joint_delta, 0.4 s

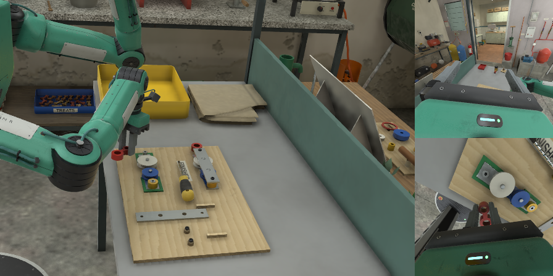R joints 74 2 -82 92 -105 100 24, 486 119 904, -2 -3 -100, 90 -43 0, 24. L joints 68 33 -13 127 -112 77 11, 521 144 1378, 68 -73 -7, -73 -65 -22, 110. Torso joints 613. Camera 788 -1147 1665, -5 88 -48, 99 12 11

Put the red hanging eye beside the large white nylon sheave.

R519493499482530502670476
